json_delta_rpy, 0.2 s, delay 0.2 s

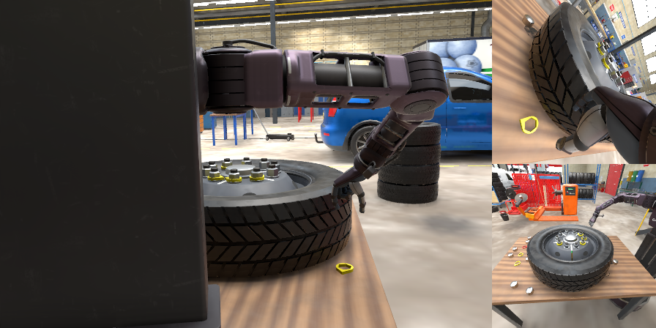R 388 -470 173, 15 -16 -97, 68 73 -2, 36, tips 13 6 105, 12 73 106, 5 37 63, -8 34 56, -18 33 50. Base. Camera -572 -140 463, 98 -7 -17, -8 -100 -3

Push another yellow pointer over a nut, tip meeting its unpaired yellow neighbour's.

{"arm": {"position": {"x": 1.9, "y": 2.5, "z": -34.8}, "rotation": {"roll": -0.6, "pitch": -1.5, "yaw": 4.7}, "grip": 0.46}}
